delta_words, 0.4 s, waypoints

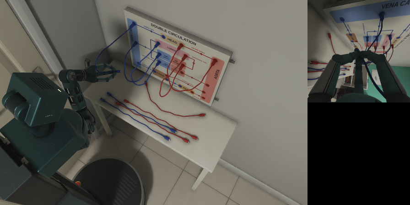R -238 1029 783, 94 20 29, 33 -80 -51, 4, tips 0 -8 152, 9 5 153, -11 6 153. Base. Camera 1262, -2 87 50, 100 2 0

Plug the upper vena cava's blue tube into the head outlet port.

R right 65 up 141 near 47 tipaway 5 ccw 4 tipright 18 close 4t500505498i492496495m507496496 B500500500
